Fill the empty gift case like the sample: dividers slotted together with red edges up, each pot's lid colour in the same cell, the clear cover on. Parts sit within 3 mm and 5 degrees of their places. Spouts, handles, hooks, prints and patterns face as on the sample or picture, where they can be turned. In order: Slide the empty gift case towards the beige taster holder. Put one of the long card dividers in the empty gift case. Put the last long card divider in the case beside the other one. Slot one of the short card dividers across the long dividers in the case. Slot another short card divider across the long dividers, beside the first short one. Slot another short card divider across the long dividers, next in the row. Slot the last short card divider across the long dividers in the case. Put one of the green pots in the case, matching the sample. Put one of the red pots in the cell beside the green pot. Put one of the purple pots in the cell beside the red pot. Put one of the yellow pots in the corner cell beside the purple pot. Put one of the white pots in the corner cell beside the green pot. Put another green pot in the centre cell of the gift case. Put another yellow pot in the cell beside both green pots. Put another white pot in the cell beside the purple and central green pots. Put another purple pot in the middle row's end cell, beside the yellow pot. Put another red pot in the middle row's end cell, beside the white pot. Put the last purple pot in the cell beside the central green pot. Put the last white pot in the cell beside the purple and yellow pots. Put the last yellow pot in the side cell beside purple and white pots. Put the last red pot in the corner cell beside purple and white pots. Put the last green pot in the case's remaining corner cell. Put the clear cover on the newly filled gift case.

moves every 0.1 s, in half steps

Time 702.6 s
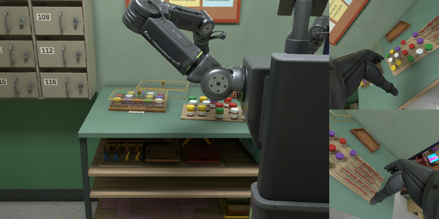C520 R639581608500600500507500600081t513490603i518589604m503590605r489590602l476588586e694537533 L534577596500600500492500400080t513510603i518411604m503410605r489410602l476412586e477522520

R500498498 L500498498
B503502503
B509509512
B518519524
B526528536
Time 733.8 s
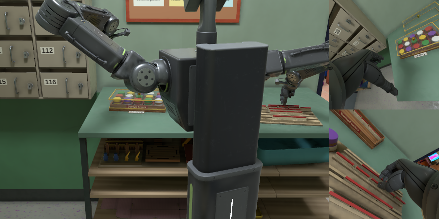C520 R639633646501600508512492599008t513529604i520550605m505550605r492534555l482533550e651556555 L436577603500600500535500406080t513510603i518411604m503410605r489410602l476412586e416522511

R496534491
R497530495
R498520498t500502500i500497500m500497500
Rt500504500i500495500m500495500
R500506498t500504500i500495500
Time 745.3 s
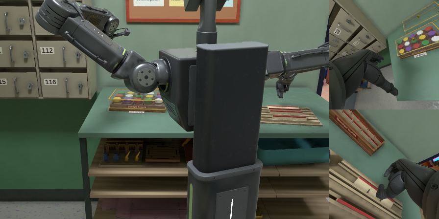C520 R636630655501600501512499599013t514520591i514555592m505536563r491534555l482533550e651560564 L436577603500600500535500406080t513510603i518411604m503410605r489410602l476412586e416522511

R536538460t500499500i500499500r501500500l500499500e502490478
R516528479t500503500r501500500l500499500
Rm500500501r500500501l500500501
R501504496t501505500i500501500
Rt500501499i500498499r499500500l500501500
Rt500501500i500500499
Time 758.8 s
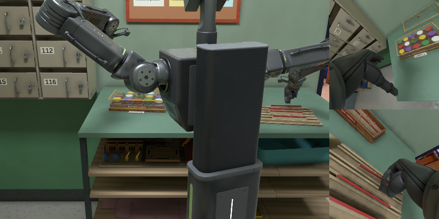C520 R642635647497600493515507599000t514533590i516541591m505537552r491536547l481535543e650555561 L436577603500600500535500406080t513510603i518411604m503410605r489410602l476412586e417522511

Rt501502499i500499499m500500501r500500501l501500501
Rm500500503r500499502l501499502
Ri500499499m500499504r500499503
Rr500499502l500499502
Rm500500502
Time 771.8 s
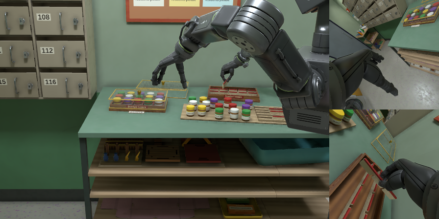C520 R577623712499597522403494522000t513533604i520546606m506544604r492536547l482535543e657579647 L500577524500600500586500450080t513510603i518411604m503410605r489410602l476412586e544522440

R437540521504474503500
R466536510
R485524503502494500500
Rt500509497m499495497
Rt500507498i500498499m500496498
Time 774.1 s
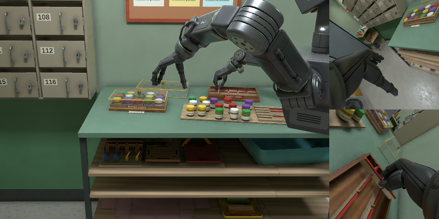C520 R571633714495598520400494503000t513533604i520547605m505545605r492536547l482535543e639586647 L500577524500600500586500450080t513510603i518411604m503410605r489410602l476412586e544522440

Rt501507498
R500502498
hold
hold
hold
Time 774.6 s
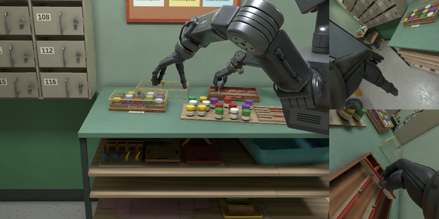C520 R571634714495598520400494504000t513533604i520547605m505545605r492536547l482535543e639586647 L500577524500600500586500450080t513510603i518411604m503410605r489410602l476412586e544522440

R498502498502502498500t501510497i500496499m499495498r500500501l501500501
R498504498505502497500t502517493i499492497m499491496
R498508498505502497500t502522490i498490496m499489494
R500510498
R500512498m500489494r499500499
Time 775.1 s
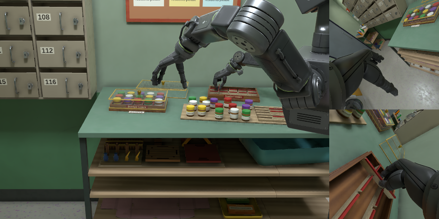C520 R570635714496598522400495505000t512534604i520546605m504544605r492536548l482535543e639586647 L501577524500600500586500450080t513510603i518411604m503410605r489410602l476412586e544522440

R500516498t503524488i497488495m500487493l500500499
R502520498t504527485i497487494m500486491
R502526498t505530483i497486494m498485491
R502526500
R502528500t504523489i499489495m500488494
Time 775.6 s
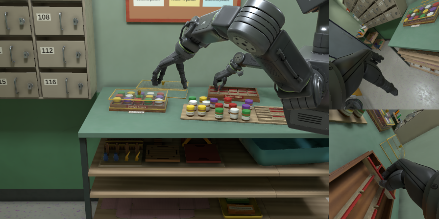C520 R571636714496597523400495505000t512535603i516546605m504544604r491536547l482535543e639587647 L501577523500600500586500450080t513510603i518411604m503410605r489410602l476412586e543522440

Rt501508497i501495498m500496498
R500520500t500499500i502500500m501501500
Rt500499500i501501500m502502500
Rt500499500i501502500m501502500
Rt500499499i500503500m500503500
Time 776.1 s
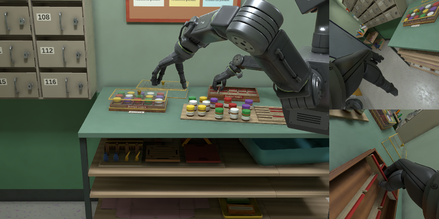C520 R570639714497598522400496505002t512531604i518547605m505545604r491536547l482535543e638588647 L500577524500600500586500450080t513510603i518411604m503410605r489410602l476412586e544522440

Rt500497499i500504500m500504500
hold
Rt500497500i501502500m500503500r500500501l500500501
Rt501498501m500503501r500499503l500498505
Rt501498501i502501500r501497504l500499504
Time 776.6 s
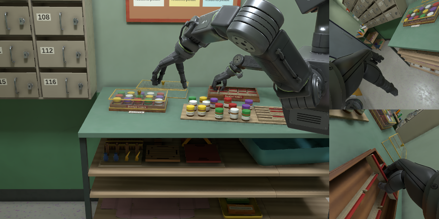C520 R570639714497598522400496505010t512528603i518551605m505550604r491535548l482534544e638588647 L500577524500600500586500450080t513510603i518411604m503410605r489410602l476412586e544522440

Rm501502501r500499505l500499502
Rl501499502
Rr500500503l501499502
Rr500499502
Rr500500502
R501496496498502500500l500500501
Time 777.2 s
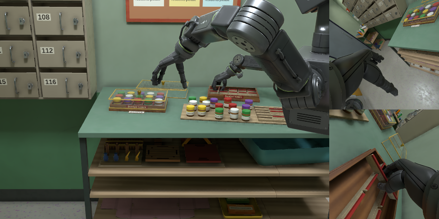C520 R570639714497598522400496505012t513527604i520552605m506552605r492533554l482532548e638588647 L500577524500600500586500450080t513510603i518411604m503410605r489410602l476412586e544522440

R500494498494504501500l500500501
R502488498489508502500r500500501l500500501
R502484500483512505500
R502482498481514507500
R502484498482512507500
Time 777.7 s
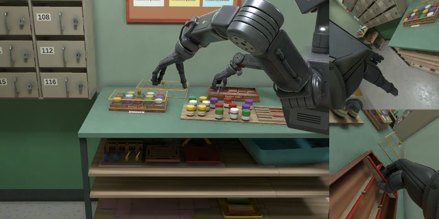C520 R571637714496599513401494511013t513527604i520552605m506552605r492534555l482532549e636587647 L500577524500600500586500450080t513510603i518411604m503410605r489410602l476412586e544522440

R502488498487508504500
hold
hold
hold
Rt500502500i500498500m500497500
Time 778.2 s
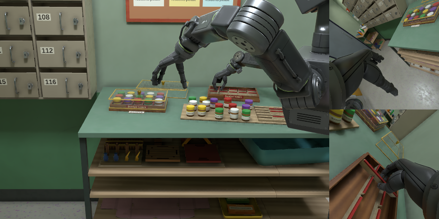C520 R571636714494600508401493515012t513527604i520552605m506552605r492534555l482532550e634586647 L500577524500600500586500450080t513510603i518411604m503410605r489410602l476412586e544522440

Rt500504500i500496500m500495500
hold
Rt500504500i500496500m500495500
Rt500504500i500496500m500495500
Ri500496500m500495500
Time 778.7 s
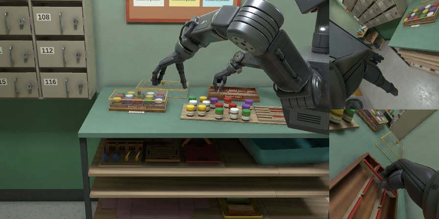C520 R571636714494600508401493515002t513532604i520547605m506546606r492534555l482532550e634586647 L500577524500600500586500450080t513510603i518411604m503410605r489410602l476412586e544522440

Rt500504500m499500500
Rt500503498i500499499m499498498
Rt501508497i499497498m499496497r500500498l501501499
Rt501511495i499495497m500493496l501500498
Rt501511496i499495498m500494497r500500497
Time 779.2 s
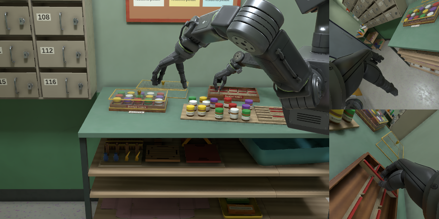C520 R571636714494600508401493515000t513533604i520546605m506545605r492534554l482533548e634586647 L500577524500600500586500450080t513510603i518411604m503410605r489410602l476412586e544522440

Rl501500498
Rr500500498l501500498
Rr500500498
Rr500500498l500500498
hold
Rt501513495i498494498m499493497r500500498
R501496496503498494500t503523489i497489495m498488494r500501498l500501499
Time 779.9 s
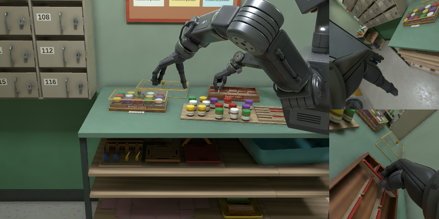C520 R571636714494600508401493515000t513533604i520546605m506545605r492533550l482533545e634586647 L500577524500600500586500450080t513510603i518411604m503410605r489410602l476412586e544522440

R499496496506494489500t504529483i497486493m498485491
R499498496508496489500i497486493l500501499
R499502494512498492500t504529483m496485491r500501499l500501499
R501504494513500496500m497484491
R501510492513498498500i493488495r500501499l500501499
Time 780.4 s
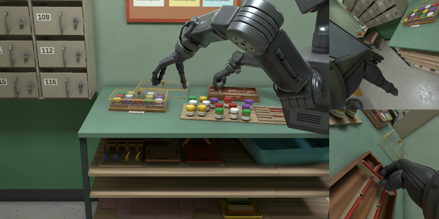C520 R571636714500599514401499513000t513534603i523543604m506545605r492535548l482534544e636586647 L501577524500600500586500450080t513510603i518411604m503410605r489410602l476412586e544522440

R501514494
R501518494
R500516498t506529484i497486493m498483490r499501499
R500510498t504522490i499489495m498487493r500501499
Rt501508497i499496498m500496498r500500499
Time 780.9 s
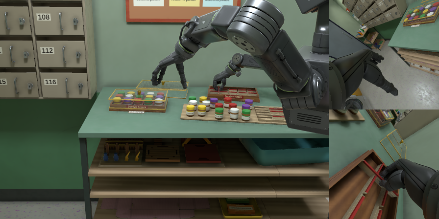C520 R570638714500598518401498512000t512534603i521544605m505544605r491536547l482535543e637587647 L500577524500600500586500450080t513510603i518411604m503410605r489410602l476412586e544522440

Rt499500500i497501500m500501500r500499501
R502502498t500500499i499502500m500502500r500499501
Rt500499499i499502500m500502500
Rt500499499i500503500m500503500
Rt500496500i499505500m500506500r500500501l500500501
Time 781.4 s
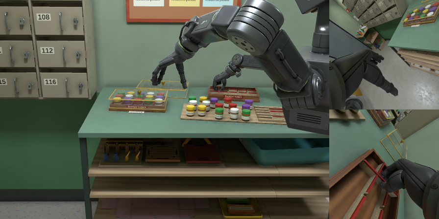C520 R571639714500598517401498512003t512531603i518547605m506547605r492535548l482535543e637587647 L500577524500600500586500450080t513510603i518411604m503410605r489410602l476412586e544522440

Rt501494501i501505500r500500503
Rm499504500r500499503l500498504
Rt501498501l500499503
Rr500498503l501499505
Rl501499503
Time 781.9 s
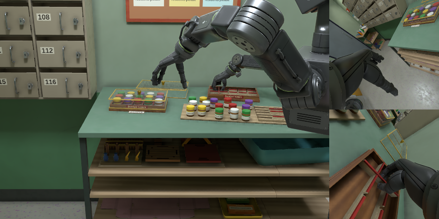C520 R571639714500598517401498512013t513526604i519552605m505553605r492534551l482534547e637587647 L500577524500600500586500450080t513510603i518411604m503410605r489410602l476412586e544522440

Rr500499502
Rr500500502l500500501
Rl500500501
hold
R500496498r500501501
R500486498
R500472498
R503450496
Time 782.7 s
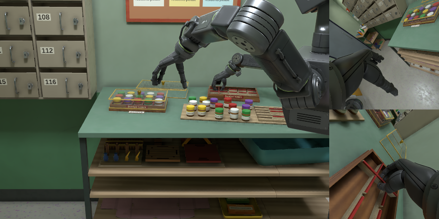C520 R570637714500598517401498512013t513527604i519552605m505553605r492534555l482533550e638587647 L500577524500600500586500450080t513510603i518411604m503410605r489410602l476412586e544522440

R503430496
R503420496
R500422498
R500442498
R500464498
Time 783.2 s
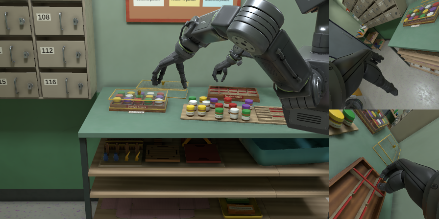C520 R571622714500598517401498512013t513527604i519552605m505553605r492534555l482533550e640581648 L501577524500600500586500450080t513510603i518411604m503410605r489410602l476412586e544522440

hold
hold
hold
hold
R501492496e500490500 L501494496
R501480496e500476502 L500482498e500482502
